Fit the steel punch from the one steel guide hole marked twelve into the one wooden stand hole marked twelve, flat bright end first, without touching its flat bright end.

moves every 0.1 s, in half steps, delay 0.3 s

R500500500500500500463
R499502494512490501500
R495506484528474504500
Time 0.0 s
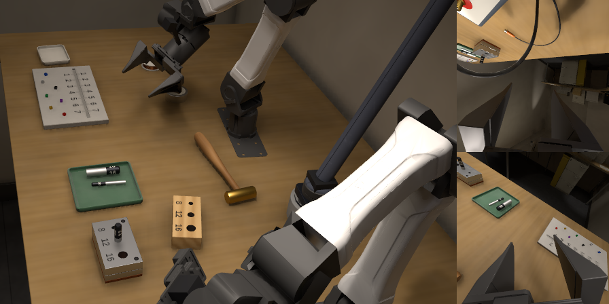C536 R467665534437552442422458546075 L491665372425557535464511407075

R493506467547454510500
R488502453563434518500
R485502438574418527500
R486504427578406531500
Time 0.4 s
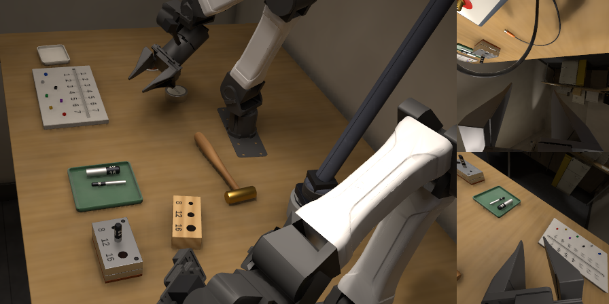C536 R468665532440554441420456541038 L491665372425557535464511407075

R489508417579400535500
R492508409577394537500
R496510405575392539500
R496510403573392541500
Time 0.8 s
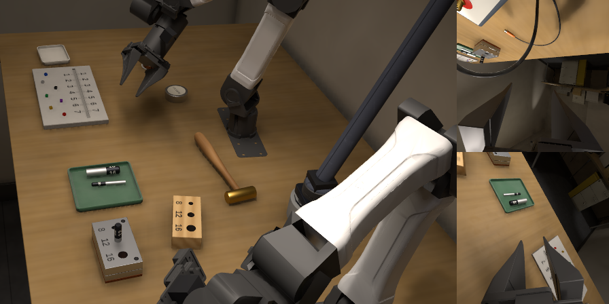C536 R465664522455565439421439494038 L491665372425557535464511407075

R498514403569392542500
R500514404566392544500
R501516400564390546500
R501518394562390548500
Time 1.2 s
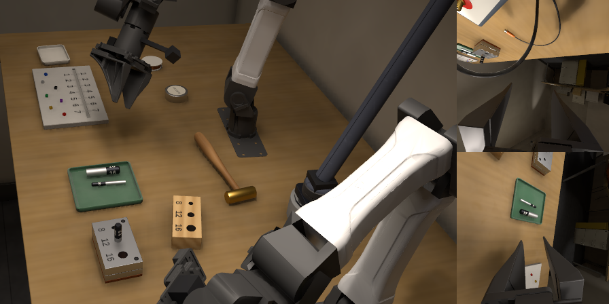C536 R464663505472576441452436440038 L491665372425557535464511407075

R504518388560390549500
R506520382558392551500
R511524378554394551500
R513526375552398551500
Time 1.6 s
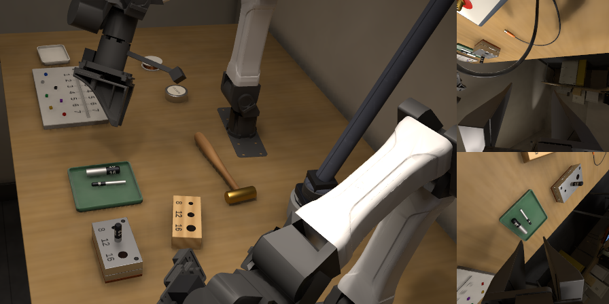C536 R464663487483585450504450413038 L491665372425557535464511407075

R518530369546404550500
R522532363542410548500
R526532370535422541500
R526530384525438532500
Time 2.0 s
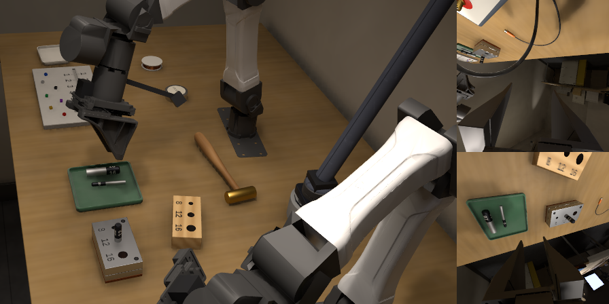C536 R467665465485591460556475421038 L491665372425557535464511407075

R524524412518454524500
R519518443
R511512469509484509500
hold
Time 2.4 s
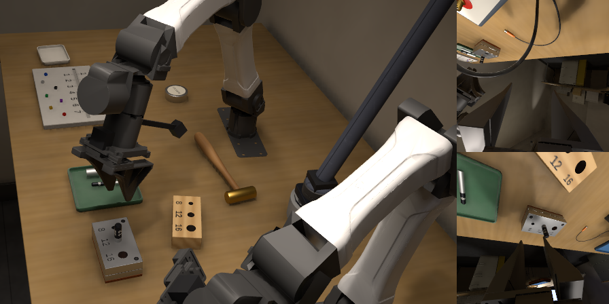C536 R473669444482592465584496446038 L491665372425557535464511407075

R496506496
hold
hold
R494512497504498500500
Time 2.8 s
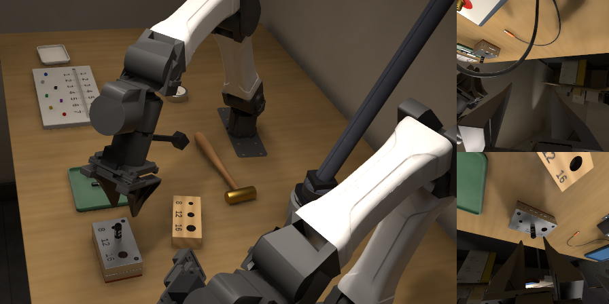C536 R475670438482592466589500454038 L491665372425557535464511407075

R489526487500496498500
R482544476497496494500
R479560468
R477566464495496493500
R479560468
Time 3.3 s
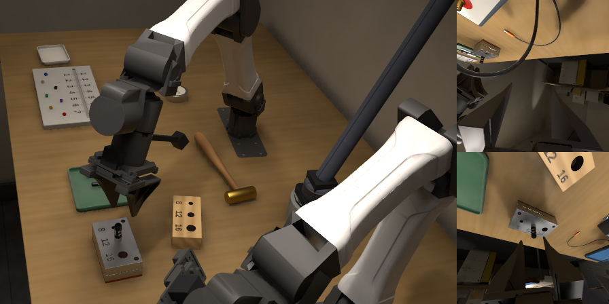C536 R475670439482592466589501454038 L491665372425557535464511407075

R482548474496498498500
R487532483
R491524489498498498500
R495522493
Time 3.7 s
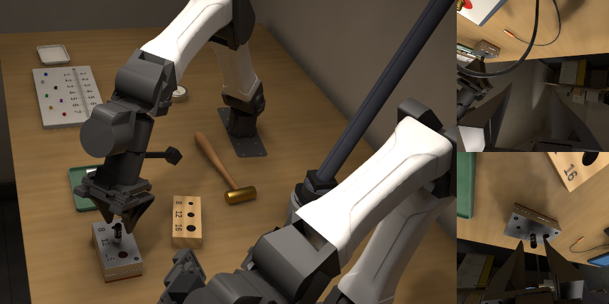C536 R473678436484593466589498454038 L491665372425557535464511407075

hold
hold
R496520498502498496462
hold
hold
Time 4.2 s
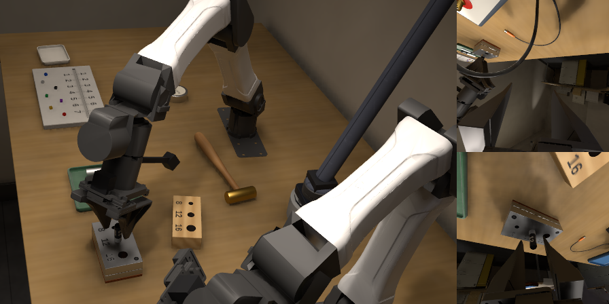C536 R473679434484592465589498454038 L491665372425557535464511407075

R494520497
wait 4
R496486500498498500500
R498456504496498500500
R499440506
R501430506
R501440506500498498500
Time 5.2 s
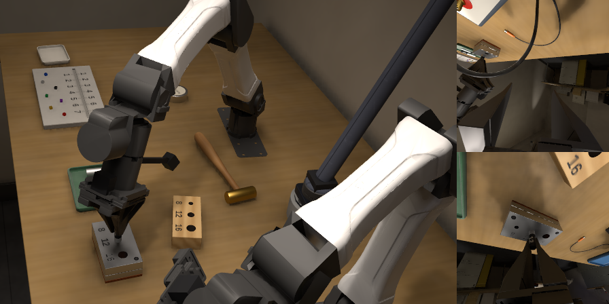C536 R473679434484592465589498455011 L491665372425557535464511407075

R505452508504498496500
R521440514502496496500
R540426520498492498500
R554428523494488501500
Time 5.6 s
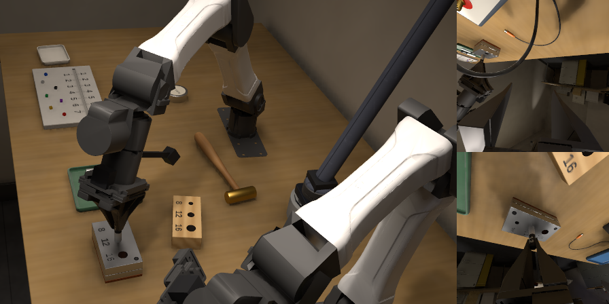C536 R473675434485592465589498455011 L491665372425557535464511407075

R562426528488484503500
R573430535488482505500
R578450547492482503500
R575474561506484501500
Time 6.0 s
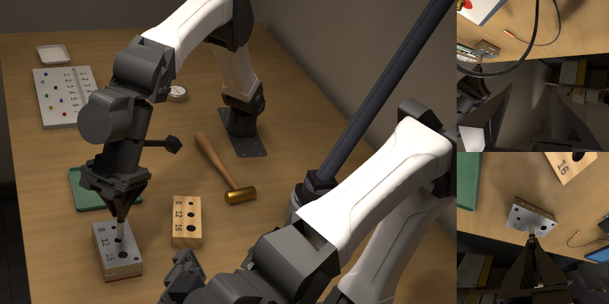C536 R474670436486593466590497455011 L491665372425557535464511407075

R572496573518486498500
R568512566529486494500
R567522560535486491500
R567530558539486491500
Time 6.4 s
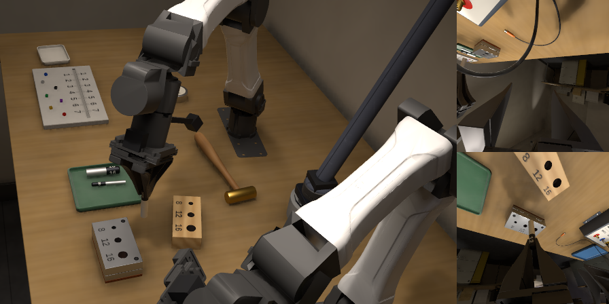C536 R484663442487592463592498461011 L491665372425557535464511407075

R567538556539484489500
R566544550535486487500
R561546539529488485500
R546534524517494489500
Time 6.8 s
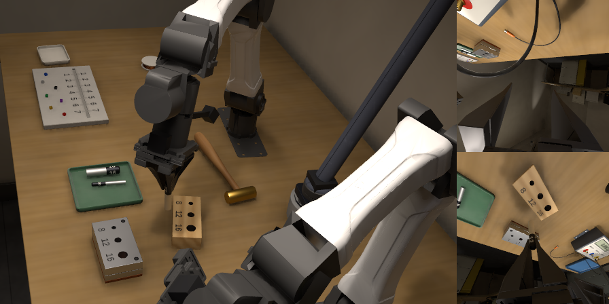C536 R493665449492596473594498467011 L491665372425557535464511407075

R531514509503500492500
R522502500496504496500
hold
hold
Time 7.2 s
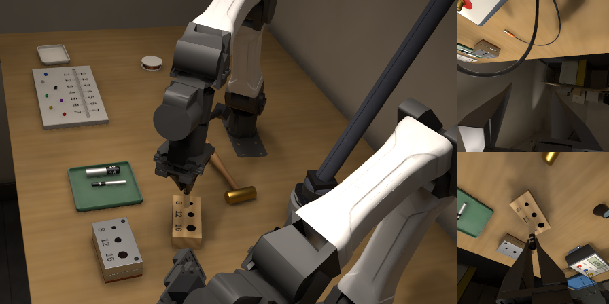C536 R501668453498599483596498472011 L491665372425557535464511407075

hold
hold
hold
hold
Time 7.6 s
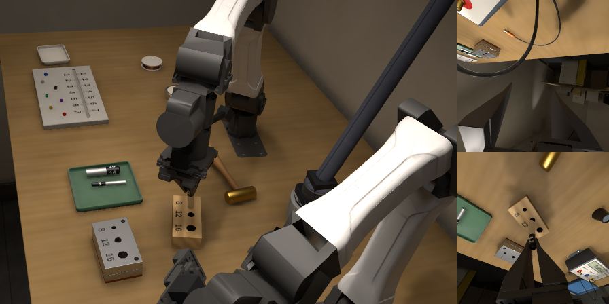C536 R502670454499599484596497471011 L491665372425557535464511407075

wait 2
R513514507505500492500
R515534513513500489500
R513542507
R508548499511500491500
R507546495509500493500
R503536492
R501524486498500498500
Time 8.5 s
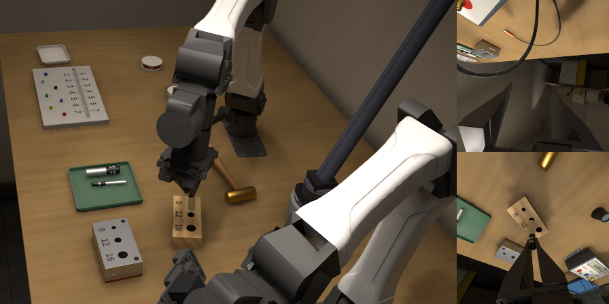C536 R503670453500599485595496471011 L491665372425557535464511407075

R498520480492500499500
R497508470482500502500
R495498461469500507500
R496496472461500509500
R503492490459500510500
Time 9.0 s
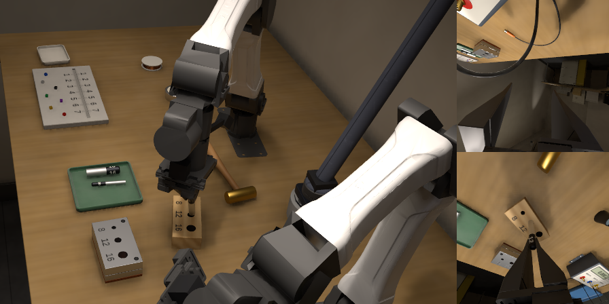C536 R503674453501599488595495470011 L491665372425557535464511407075

R504494498467500507500
R506494503480498504500
R506492501
hold
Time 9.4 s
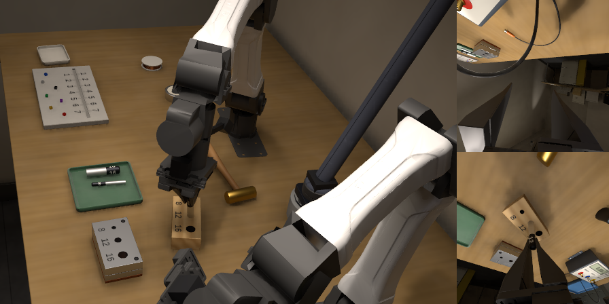C536 R502674452499598481595495471011 L491665372425557535464511407075

hold
R504490498494500499500
hold
hold
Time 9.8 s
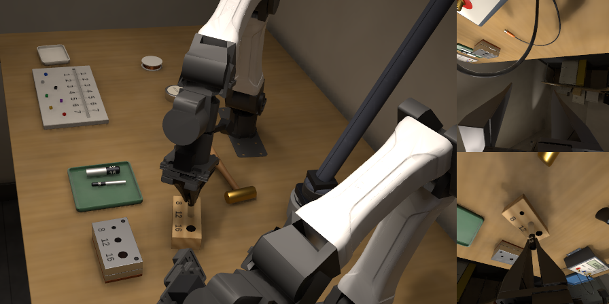C536 R503675453496596473596496471011 L491665372425557535464511407075

R499492488482500504500
R496496482469500509500
R497502486465500511500
R499508490467500511500
R500514496477500508500
R500514500486500505500
R500510500
